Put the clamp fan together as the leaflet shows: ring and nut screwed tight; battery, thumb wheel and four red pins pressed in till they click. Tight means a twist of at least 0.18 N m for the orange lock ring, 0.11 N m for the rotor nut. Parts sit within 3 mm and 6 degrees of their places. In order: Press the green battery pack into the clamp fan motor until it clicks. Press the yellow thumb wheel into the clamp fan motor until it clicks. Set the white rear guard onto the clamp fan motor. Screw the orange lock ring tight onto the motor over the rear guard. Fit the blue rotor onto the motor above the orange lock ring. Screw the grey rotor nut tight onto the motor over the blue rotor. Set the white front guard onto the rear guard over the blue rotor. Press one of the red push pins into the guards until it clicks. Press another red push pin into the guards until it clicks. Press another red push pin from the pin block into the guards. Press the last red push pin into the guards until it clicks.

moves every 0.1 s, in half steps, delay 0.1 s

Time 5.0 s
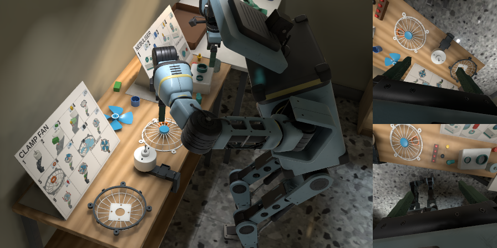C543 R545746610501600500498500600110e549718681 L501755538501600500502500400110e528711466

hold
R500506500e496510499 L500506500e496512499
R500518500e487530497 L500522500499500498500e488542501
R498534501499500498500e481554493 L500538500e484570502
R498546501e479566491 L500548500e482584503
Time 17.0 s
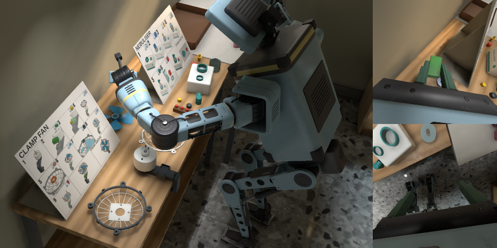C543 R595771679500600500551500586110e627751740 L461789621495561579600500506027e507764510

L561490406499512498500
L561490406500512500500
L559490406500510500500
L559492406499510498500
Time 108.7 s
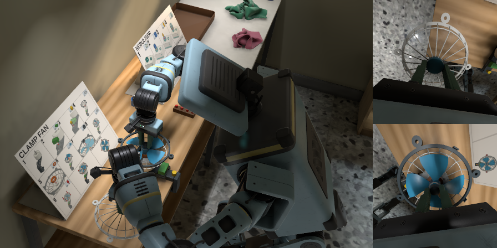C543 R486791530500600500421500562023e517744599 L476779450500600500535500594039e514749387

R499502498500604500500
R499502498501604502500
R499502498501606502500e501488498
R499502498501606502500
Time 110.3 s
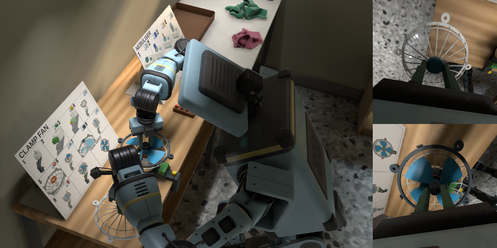C543 R486791529500600501594500534032e518737598 L476780449500600500535500594039e514749387

R500500500
R500500500500476500500
R500500500500434500500e498506501
R500500500500406500500
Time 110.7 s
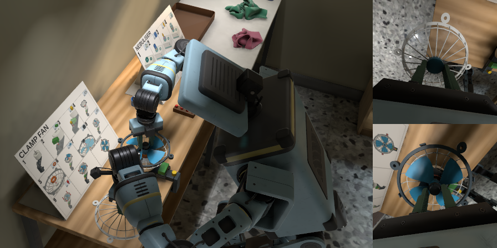C543 R486791529500600501584500554032e518738598 L476779449500600500535500594039e514749387

R500498500500398500500
R500502500499396498500e499514504
R500500500499396498500
R500498500500396500500
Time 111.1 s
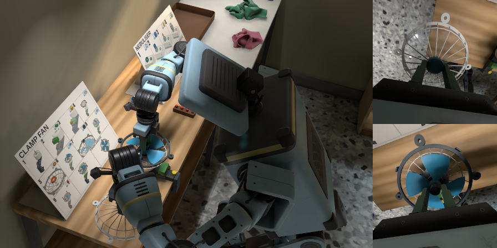C543 R486791529500600500522500598032e518741599 L476780449500600500535500594039e514749387

R500498500500396500500e498510499
R500500500500396500500
R500500500500396500500
R500500500500396500500e497508497
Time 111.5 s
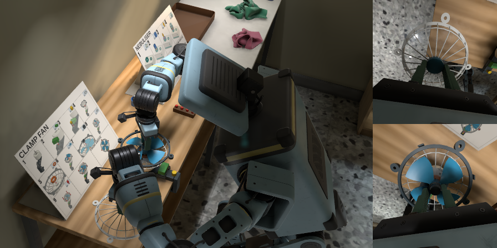C543 R486791529500600500447500585032e517744599 L476780449500600500535500594039e514749387

R500500500500396500500
R500500500502396499500
R500500500502398499500e500504500
R500500500500398500500
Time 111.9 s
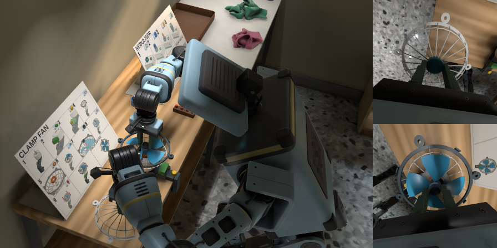C543 R486791529500600501403500524032e517745598 L476779449500600500535500594039e514749387

R500500500500396500500
R500504500500396500500
R499500498500396500500e500504500
R500498500500396500500
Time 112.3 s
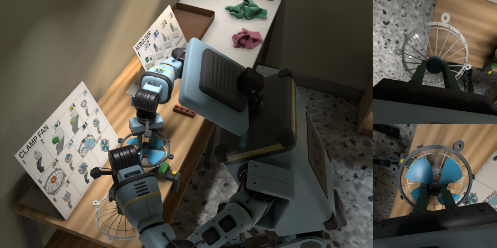C543 R486791529500600500414500449032e517747599 L476780449500600500535500594039e514748387

R500500500500396500500
R500502500502396499500
R500500500500396500500
R500500500500396500500
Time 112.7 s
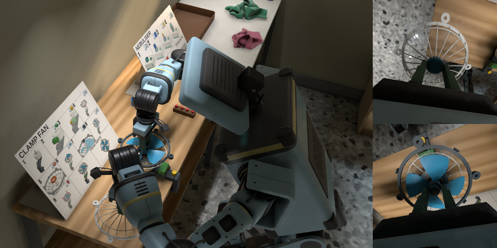C543 R486791529500600500475500403032e517749598 L476780449500600500535500594039e514748387

R500500500500396500500e501498502
R500500500500398500500
R500498500500398500500
R500498500500418500500
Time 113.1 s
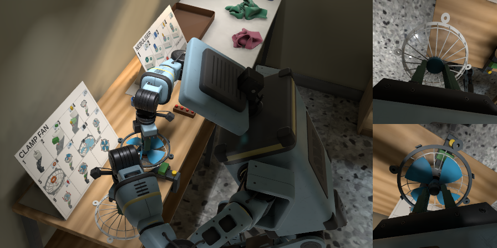C543 R486791529500600500550500413032e516750598 L476780449500600500535500594039e514748387

R500502500500460500500
hold
R500500500
R500498500500500500468
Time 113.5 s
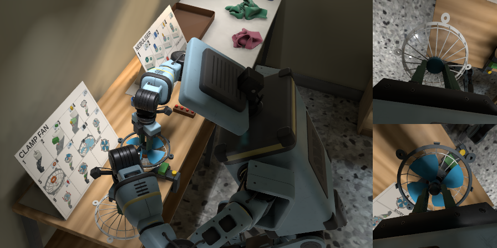C543 R486791529500600500565500424031e516751598 L476780449500600500535500594039e514748387

hold
hold
hold
R501500498500524500500
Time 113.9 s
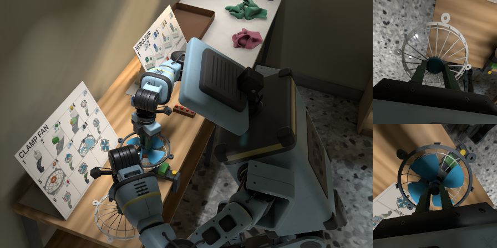C543 R486791530500600500565500424023e516751598 L476780449500600500535500594039e514748387

R501500498500566500500
R501500498500594500500e500492500
R501500498500602500500
R501500498500604500500
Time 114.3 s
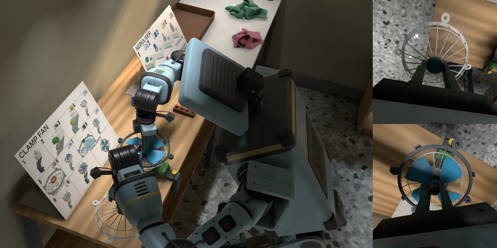C543 R486791530500600500510500401023e516750598 L476780450500600500535500594039e514749387

R501500498500606500500e503490503
R501500498500606500500
R501500498500604500500
R501500498498604501500e501494502
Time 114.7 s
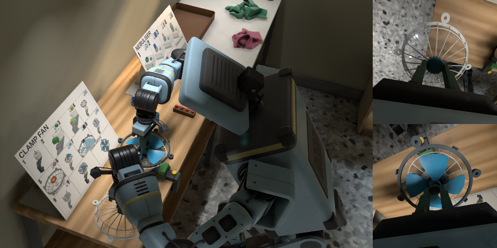C543 R486791530500600501438501422023e517748598 L476780450500600500535500594039e514748387

R501500498498606501500
R501500498500606500500
R501500498500606500500e502486501
R501500496499606502500
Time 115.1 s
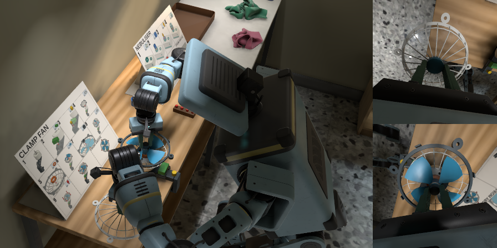C543 R486791530500600500401501489023e517746599 L476779450500600500535500594039e514748387

R501500496501604502500
R499500496498604501500e499494498
R499500496498606501500
R499500498499606502500e502486501
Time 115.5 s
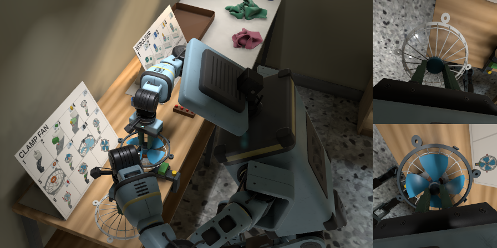C543 R486791530500600501421500562023e517745599 L476780450500600500535500594039e514749387

R499500498499604502500
R499500498501604502500
R499500498500606500500e499490498
R499500498500606500500
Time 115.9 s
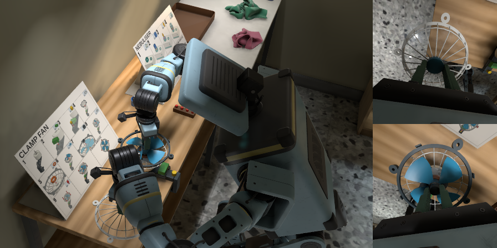C543 R486791530500600500488500599023e518742599 L476780450500600500535500594039e514748387

R499500498501604502500e502484499 Le499498498
R499500498501604502500
R499500498500604500500e504482501
R499500498500604500500
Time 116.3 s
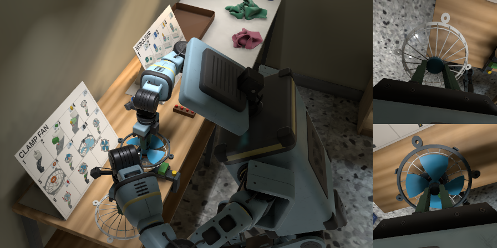C543 R486791530500600500561500579023e518739598 L476780450500600500535500594039e514748387

R499502498501604502500
R500500500501580502500
R500500500500538500500
R500500500498510501500
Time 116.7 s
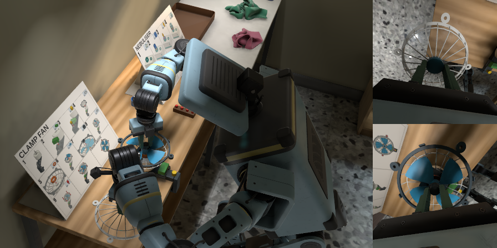C543 R486791529500600501594499535023e518738598 L476780449500600500535500594039e514749387

hold
hold
R500500500500500500510
R500500500500500500508
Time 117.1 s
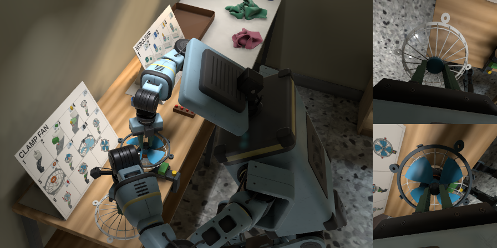C543 R486791529500600500594500534031e518738598 L476780449500600500535500594039e514749387

hold
hold
R500500500500476500500
R500500500500436500500e501502502
R500500500500406500500
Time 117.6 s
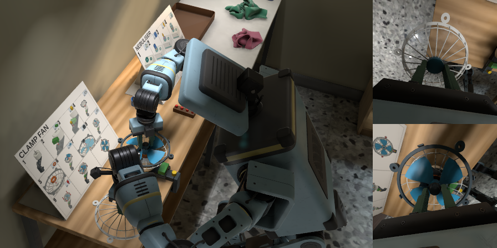C543 R486791529500600500588500547031e518738598 L476780449500600500535500594039e514749387

R500500500500398500500
R500500500500396500500
R500500500500396500500e498510501
R500500500500396500500
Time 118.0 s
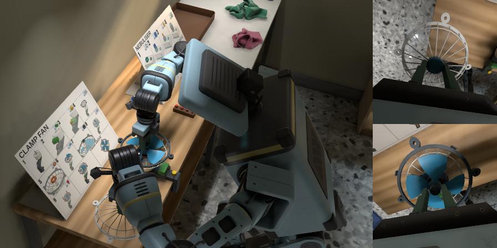C543 R486791529500600500532500595031e518741599 L476780449500600500535500594039e514749387

R500500500500396500500
R500502500502396499500
R500500500502396499500e496508495
R499500498499396498500
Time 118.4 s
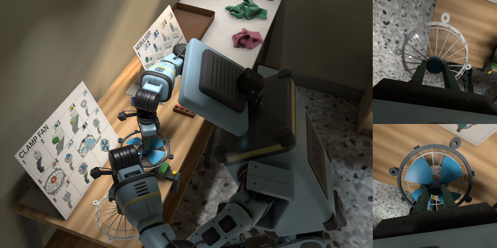C543 R486792530500600500456499590031e517744599 L476780449500600500535500594039e514749387

R500500500499398498500e501504502
R500500500500398500500
R500500500500396500500
R500502500500396500500
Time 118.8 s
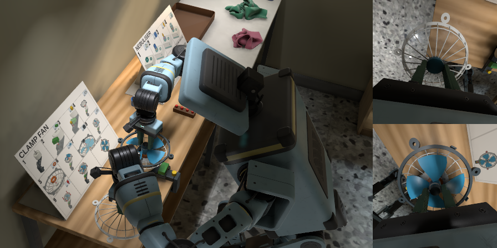C543 R486791529500600500406500533031e517746599 L476780450500600500535500594039e514748387

R500500500500396500500
R500500500500396500500e501502502
R500500500500396500500
R500498500500396500500
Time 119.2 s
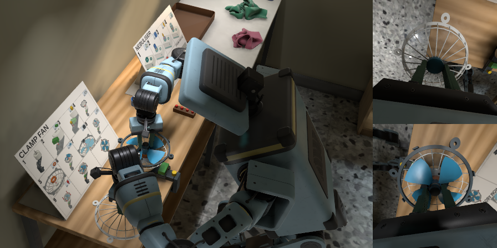C543 R486792529500600500410500457031e517747599 L476780449500600500535500594039e514748387

R500500500500396500500
R500500500500398500500
R500500500500396500500e501500502
R500500500500396500500
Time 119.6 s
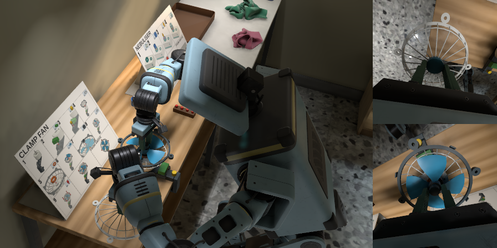C543 R486791529501600500465500406031e517749598 L476780449500600500535500594039e514748387

R500500500500396500500
R500500500500396500500
R500500500500396500500
R500500500500420500500
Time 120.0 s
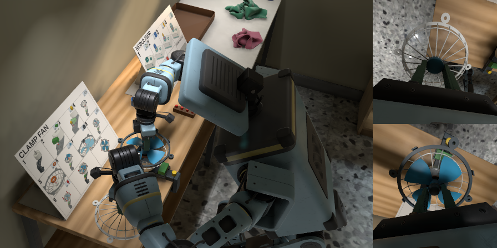C543 R486791530500600500542500409031e516751598 L476780449500600500535500594039e514749387

R500500500500462500500
R500500500500490500500
hold
R500500500500500500469
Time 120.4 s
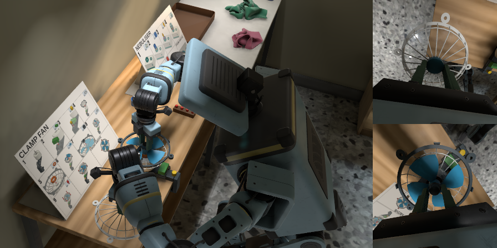C543 R486792529500600500565500424031e516751598 L476780449500600500535500594039e514749387

hold
hold
hold
R501500498500524500500e500494500
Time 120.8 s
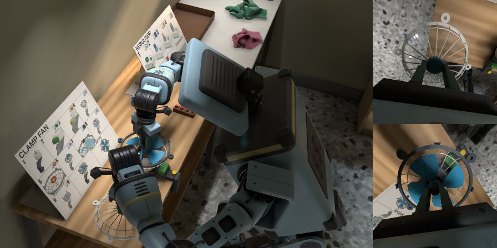C543 R486792530500600500565500424023e516751598 L476780449500600500535500594039e514749387

R501500498500566500500
R501500498500594500500e500492500
R501500498500602500500
R501500498501604502500
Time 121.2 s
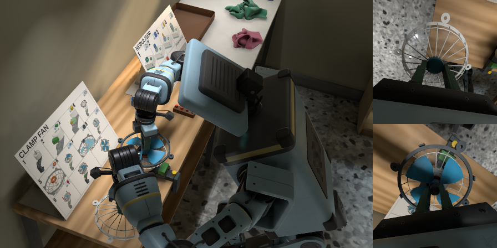C543 R486792530500600500520500402023e516750598 L476780450500600500535500594039e514749387

R501500498501606502500e503490503
R501500498500606500500
R501500498498604501500
R501500498498604501500e500494500
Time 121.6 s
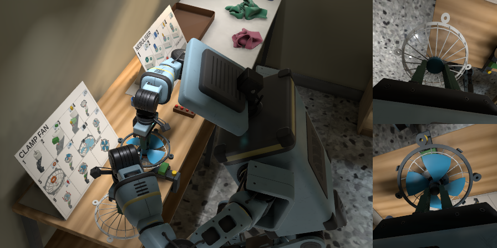C543 R486792530500600501445501416023e517749598 L476779450500600500535500594039e514748387

R501500498498606501500
R501500498498606501500e502486501
R501500498498606501500
R501500496498604501500
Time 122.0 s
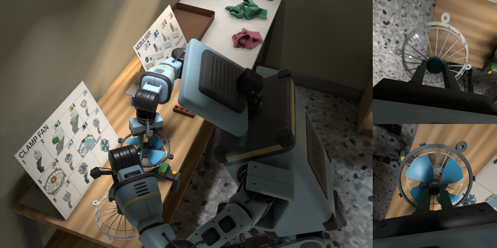C543 R486792530500600501402500479023e517746599 L476779450500600500535500594039e514748387

R501500496500604500500e499494498
R501500498500606500500
R499500498499606502500e503488503
R499500498499604502500
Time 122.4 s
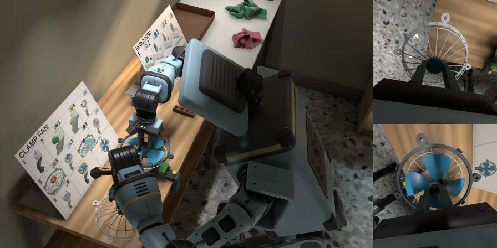C543 R486792530500600501416500554023e517745599 L476780449500600500535500594039e514749387

R499500498500604500500
R499500498500606500500e499488498
R499500498501604502500
R499500498501604502500
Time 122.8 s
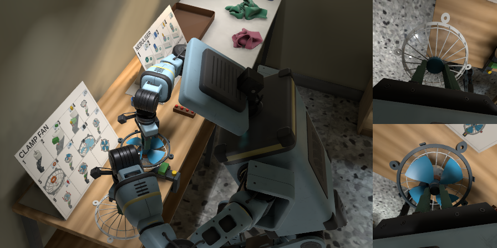C543 R486792530500600500478500598023e517743599 L476780449500600500535500594039e514749387

R499500498501604502500e501488498
R499500498500604500500
R499500498500604500500e504480499
R499500498501604502500
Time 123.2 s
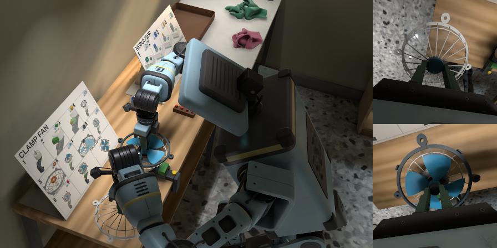C543 R486792530501600500553499585023e518740598 L476780449500600500535500594039e514749387

R499502498501604502500
R500500500500580500500
R500500500498540501500
hold
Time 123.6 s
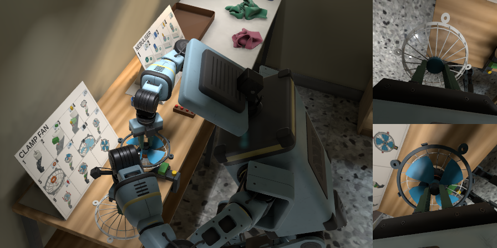C543 R486792530500600501593499536023e518738598 L476780449500600500535500594039e514749387

hold
R500500500500500500510
R500500500500500500508
hold
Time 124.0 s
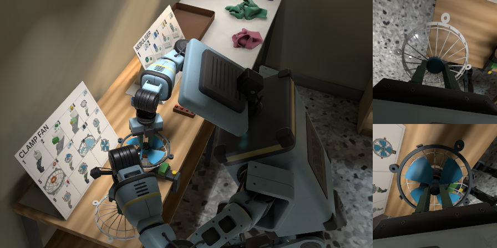C543 R486792529501600500594499534033e518738598 L476780449500600500535500594039e514749387

R500500500
R500500500500492500500
R500500500500456500500e500500500
R500500500500418500500
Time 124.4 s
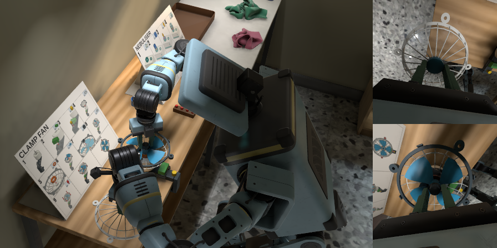C543 R486792529500600500592499540031e518738598 L476780449500600500535500594039e514749387

R500500500500400500500
R500502500500396500500
R500500500500396500500e499512502
R500500500500396500500
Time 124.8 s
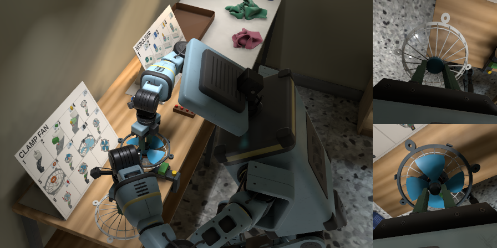C543 R486792529500600500540500591031e518741599 L476780449500600500535500594039e514749387

R500500500500396500500e498508499
R500500500500396500500
R500500500500396500500
R500500500502396499500e497510497
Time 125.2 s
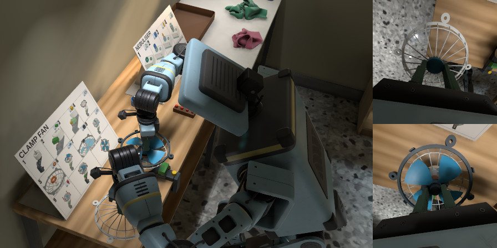C543 R486792529500600500465500594031e517744599 L476780449500600500535500594039e514749387

R500500500502398499500
R500500500500396500500e500504500
R500500500500396500500 Le500498500
R500500500500396500500
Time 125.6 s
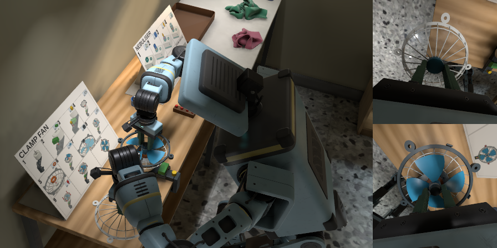C543 R486791529500600500409500542031e517745599 L476779449500600500535500594039e514748387

R500504500501396498500e497512497
R498496499500396500500
R500500500500396500500
R500500500500396500500e501504502
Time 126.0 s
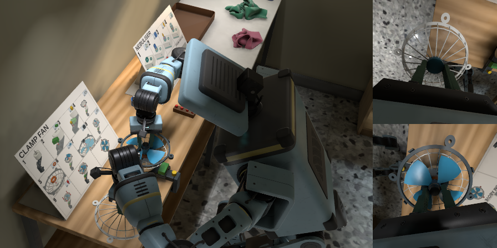C543 R486792529500600500406500466031e517748599 L476780449500600500535500594039e514749387

R500500500500396500500
R500500500500396500500
R502500499500398500500
R500500500500398500500
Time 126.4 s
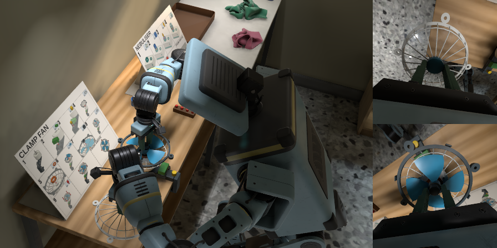C543 R486792529500600500457500410031e516750598 L476780449500600500535500594039e514749387

R500500500500396500500e500500500
R500500500500396500500
R500500500500396500500
R500500500500402500500
